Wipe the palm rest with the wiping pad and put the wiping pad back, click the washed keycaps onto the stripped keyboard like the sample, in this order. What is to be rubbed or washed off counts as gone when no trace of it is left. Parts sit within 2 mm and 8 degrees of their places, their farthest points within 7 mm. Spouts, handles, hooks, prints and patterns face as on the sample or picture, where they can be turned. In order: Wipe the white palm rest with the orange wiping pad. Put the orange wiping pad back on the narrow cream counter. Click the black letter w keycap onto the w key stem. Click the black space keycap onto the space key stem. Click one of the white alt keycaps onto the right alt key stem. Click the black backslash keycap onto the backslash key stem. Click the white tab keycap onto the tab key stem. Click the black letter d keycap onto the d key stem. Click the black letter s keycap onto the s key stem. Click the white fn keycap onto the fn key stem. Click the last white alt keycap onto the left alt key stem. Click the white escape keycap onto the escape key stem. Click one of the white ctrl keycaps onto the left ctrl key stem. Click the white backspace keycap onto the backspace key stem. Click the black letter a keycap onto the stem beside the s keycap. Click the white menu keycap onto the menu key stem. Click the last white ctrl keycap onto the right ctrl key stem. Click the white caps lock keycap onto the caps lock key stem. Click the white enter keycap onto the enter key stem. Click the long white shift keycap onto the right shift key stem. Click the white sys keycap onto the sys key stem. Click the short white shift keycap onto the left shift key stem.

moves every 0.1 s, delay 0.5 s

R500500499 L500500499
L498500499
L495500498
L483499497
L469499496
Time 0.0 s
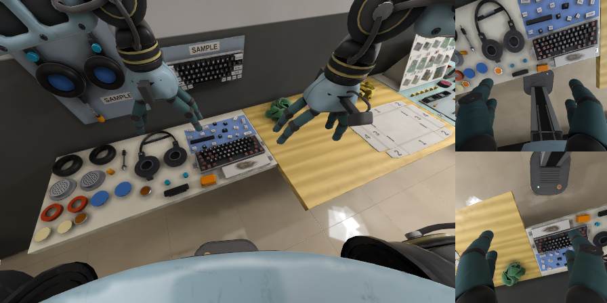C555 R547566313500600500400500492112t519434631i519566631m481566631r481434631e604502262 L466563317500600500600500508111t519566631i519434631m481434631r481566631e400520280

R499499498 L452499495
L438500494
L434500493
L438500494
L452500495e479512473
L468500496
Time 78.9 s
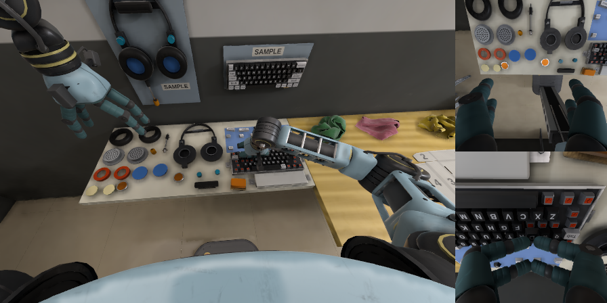C555 R525628340496593536400499491004t519491609i519511610m481506608r481493608e596582290 L434563315500600500600500508111t519566631i519434631m481434631r481566631e382530262

Rt500499500i500501500m500501500r500499500
Rt500496500i500504500m500503500r500497500
Ri500504500m500504500r500496500
R500500499i500501500m500504500r500496500
hold
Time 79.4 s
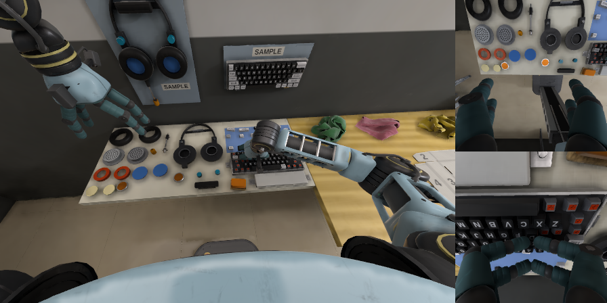C555 R525631340497593536400500493003t519491610i519511610m481506608r481493608e597582289 L434564314500600500600500508111t519566631i519434631m481434631r481566631e382530262

Rt500499500
Rm500501500
R500496499t500499500
R500493500
R500493500
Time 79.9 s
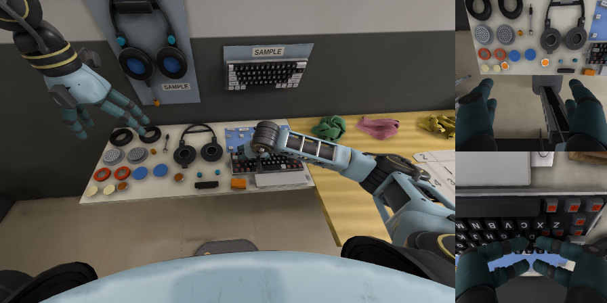C555 R525631340497593536400500493010t519488609i519514610m481510608r481489608e597582289 L434564314500600500600500508111t519566631i519434631m481434631r481566631e382530262

hold
R500497499t500501500m500501501r500499501
hold
R500499499t500505500i500495500m500496501r500504501
Rt500505500m500495500r500505500
Rt500505500i500494500m500495500r500505500
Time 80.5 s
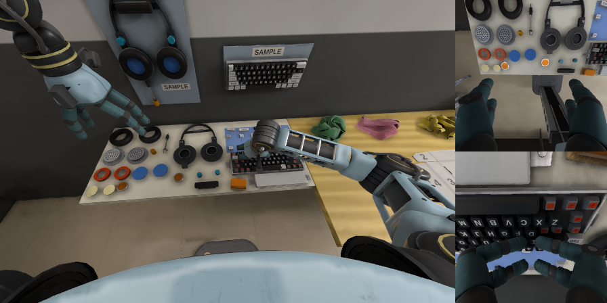C555 R525630340497593536400500493010t519487609i519513610m481512608r481488608e597582290 L434564314500600500600500508111t519566631i519434631m481434631r481566631e382530262

Rt500505500i500494500m500495500r500505500
R501501499t500501499i500498498m500498499r500502499
R501504499t500503498i500496497m500496497r500504497
R501507499m500497498r500503498
R501509500t500502499i500497498
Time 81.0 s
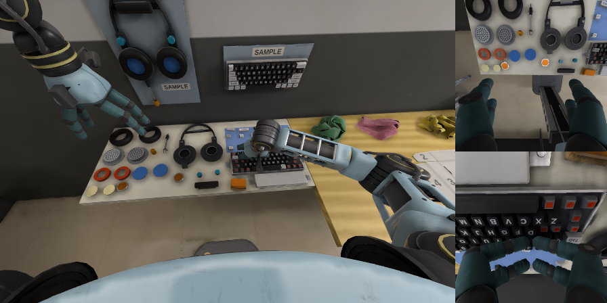C555 R525629340497593536400500493002t519491609i519509610m481509609r481491609e597582290 L434564314500600500600500508111t519566631i519434631m481434631r481566631e382530262

R501511500
R502513500
R502515500t500502499i500496498m500496497r500504497
hold
Rt500502501i500496500
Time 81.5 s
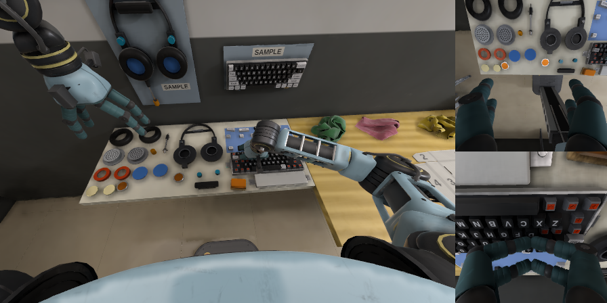C555 R525631340497593536400500493000t519494608i519506608m481506609r481494609e597582290 L434564314500600500600500508111t519566631i519434631m481434631r481566631e382530262

Ri500496501
hold
hold
R502508500
R502504500
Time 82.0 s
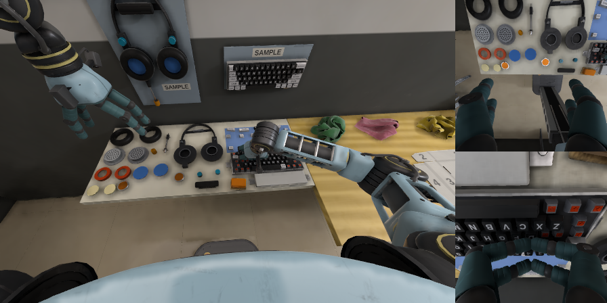C555 R525632341497594535400500492000t518495605i519506605m481506609r481494609e597583290 L434564315500600500600500508111t519566631i519434631m481434631r481566631e382530264

R502497501
R502490503
R504487511502499500500t500500501i500498501m500498498r500502498
R505487521t500496501i500502501m500503500r500497500
R508491536501497500500t500494500i500505500m500506500r500494500
R510495551500496500500t500494500i500506500m500506500r500494500
R512498563500495500500t500495500i500506500m500506500r500494500
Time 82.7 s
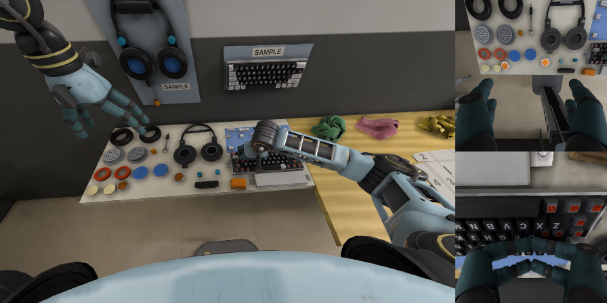C555 R525631341497594535400500492000t518494608i519506608m481506609r481494609e596583290 L434564315500600500600500508111t519566631i519434631m481434631r481566631e382530263

R513499570501495500500
R514499573501495501500
R514499572501495501500
R513500564501495500500
R511502553502496500500
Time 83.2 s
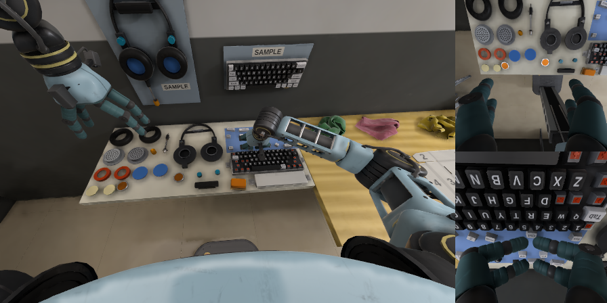C555 R528628354496594535401500489006t518488609i519511609m481511609r481489609e595581292 L434564315500600500600500508111t519566631i519434631m481434631r481566631e382530263

R508506537502497500500
R505509522
R502509510
R501507504
hold
